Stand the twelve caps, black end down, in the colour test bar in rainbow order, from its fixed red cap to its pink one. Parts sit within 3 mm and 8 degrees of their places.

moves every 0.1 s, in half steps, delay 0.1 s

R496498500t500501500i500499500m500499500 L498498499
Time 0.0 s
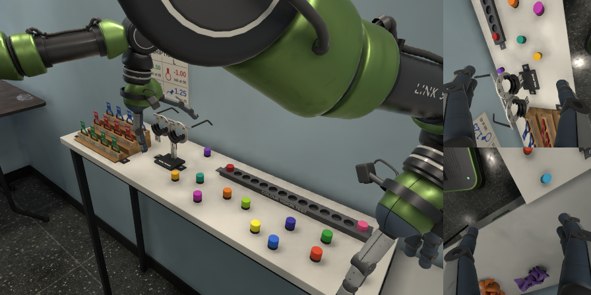C529 R557582318500600500590500544126t500425646i512574647m488574647e496496300 L470582423543588521421548461126t500575645i512426647m488426647e383527379

R494502501500492500500t500509500i500491500m500491500
R494508506502478501500t500512500i500488500m500488500
R489516510503460502500t500511500i500489500m500489500
R483520515505444503500t500510499i500490499m500490499
R473518516505430503500t500511500i500489500m500489500 L497500501
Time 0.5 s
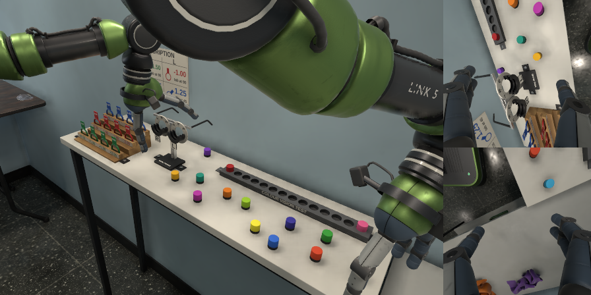C529 R557584319499600501583500556107t500437646i512561647m488561647e496496301 L470582422543588521421548461126t500575645i512426647m488426647e383527379

R463512517505424503500t500511500i500489500m500489500
R454508516505420503500t500512500i500488500m500488500
R450502516506418501500t500511500i500489500m500489500
R445500515506418501500t500511500i500489500m500489500
R444496514506418501500t500511500i500488500m500488500
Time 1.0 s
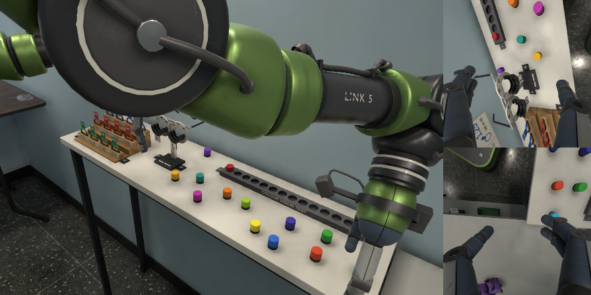C529 R549587323496600504542498591074t500454646i512545647m488545647e485505303 L470582423543588521421548461126t500575645i512426647m488426647e383527379

R442496513504418500500t500512500i500488500m500488500
R443494512506418499500t500504500i500497500m500497500
R442494513506418499500t500513497i500490498m500490498
R442494513506418499500t500503499i500497499m500497499
R440494512506418499500t500512497i500490498m500490498
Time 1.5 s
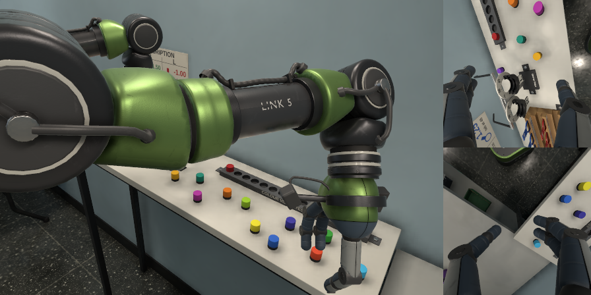C529 R537586326493600505481494598044t500470644i512531646m488531646e463519298 L470582423543588521421548461126t500575645i512426647m488426647e383527379

R440494512506416499500t500498501i500501501m500501501
R443492512504418498500
R442492513504418498500
R443492512504418498500
R440492512504418498500
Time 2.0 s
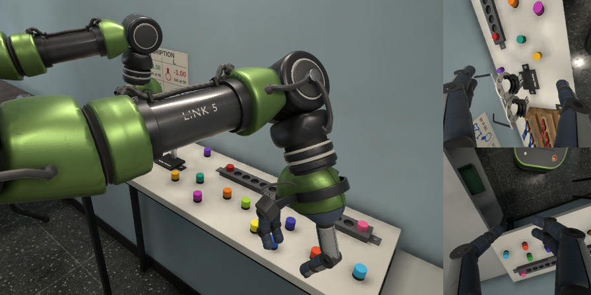C529 R527585329492600503435492575046t500468645i512531647m488531647e450524292 L470582423543588521421548461126t500575645i512426647m488426647e383527379

R441492510504418498500
R440492512504418498500
R440494512504418498500
R439494514504418498500
R440492512502418497500
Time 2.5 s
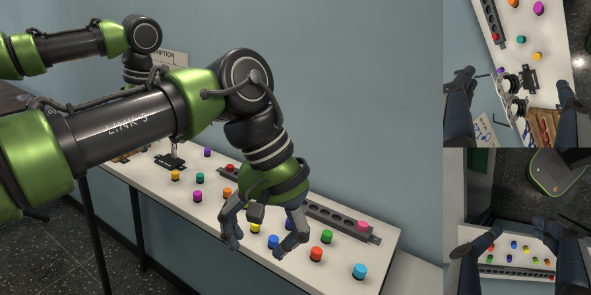C529 R514583332492600500403492521046t500468645i512532647m488532647e433527282 L470582423543588521421548461126t500575645i512426647m488426647e383527379

R442492513503420495500
R446492511503426495500
R449494510503434495500
R457494508502444497500
R464496508502452497500
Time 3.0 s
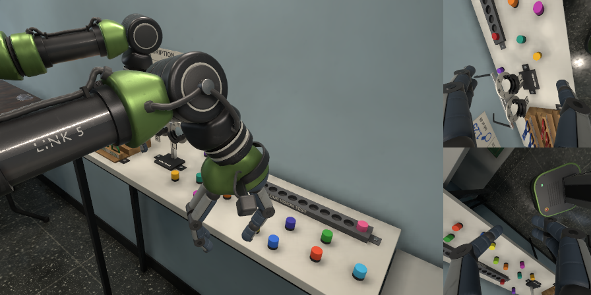C529 R503582334496600498404495471046t500468645i512532647m488532647e423526274 L470582423543588521421548461126t500575645i512426647m488426647e383527379

R475496506502466497500
R485498502501480498500
hold
hold
hold
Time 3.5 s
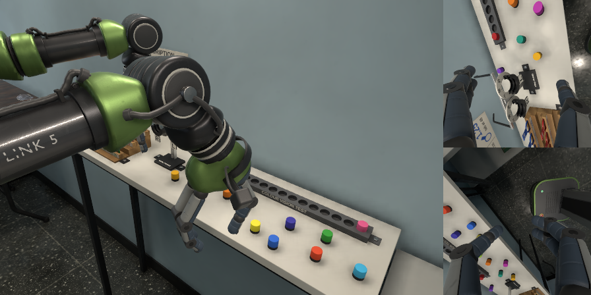C529 R501582335497600498410497457046t500468645i512532647m488532647e421526271 L470582423543588521421548461126t500575645i512426647m488426647e383527379

hold
hold
hold
R497498498
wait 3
B500500501
B501499508
B503497520
B506494534
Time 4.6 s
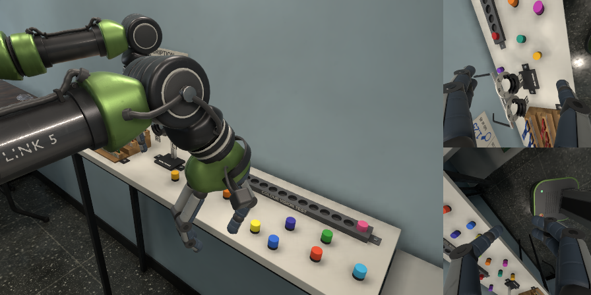C529 R500582336497600498410497456046t500468645i512532647m488532647e423526272 L469582424542588522422548460126t500575645i512426647m488426647e382527379

B508492547
B510490558
B512489567
B513488574
B514487578
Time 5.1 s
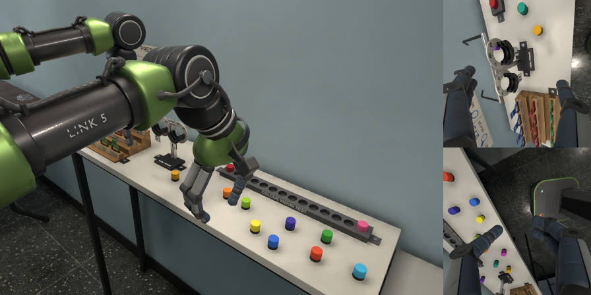C529 R502582356497600498421497439046t500468645i512532647m488532647e439526279 L454582436537588530431548445126t500575645i512426647m488426647e377527375

B514487580
R497498498 B514487578
B513488575
B512489569
B510491561
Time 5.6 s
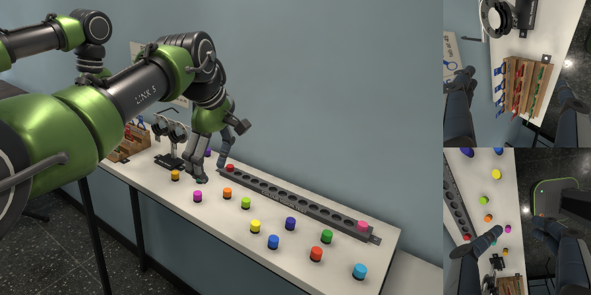C529 R496582384498600497440497420046t500468645i512532647m488532647e457526292 L429582448528588539449548429126t500575645i512426647m488426647e372527368

B508492549
B506494537
B504496524
hold
hold
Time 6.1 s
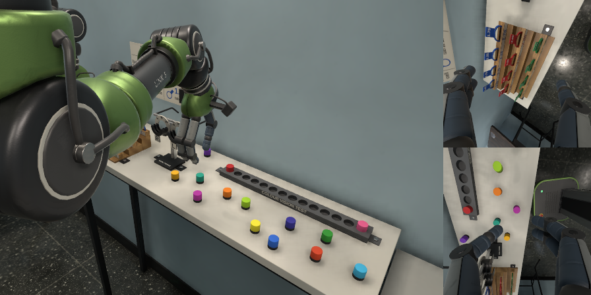C529 R491582398499600497452497412046t500468645i512532647m488532647e464526299 L414582451522588542460548422126t500575645i512426647m488426647e370527364

hold
R498504499 L498504499 B500500501
R498518499e501518503 L498518499e502518501
R500536500e501536503 L500536500e502536501
R501550498e500552500 L501550498e500552500
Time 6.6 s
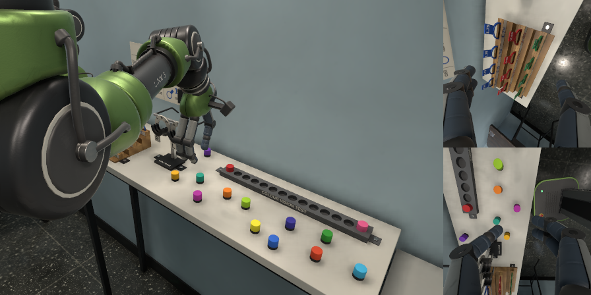C529 R490583398499600497453497412046t500468645i512532647m488532647e464528300 L414584451522588542460548422126t500575645i512426647m488426647e370529364

R501550498e500556500 L501550498e500556500
R499540497e500546500 L499540497e500546500
hold
hold
hold
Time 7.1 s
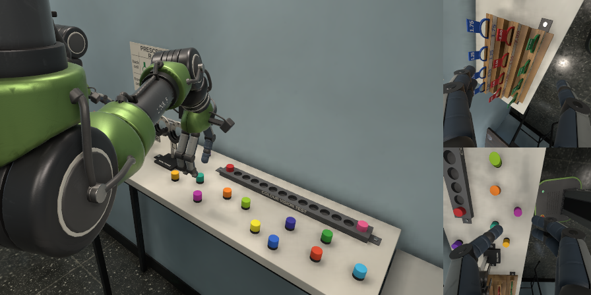C529 R490591398499600497453497412046t500468645i512532647m488532647e464536299 L414592451522588543460548422126t500575645i512426647m488426647e370537364

hold
R499516497
R500532496
R501540494
R501538494
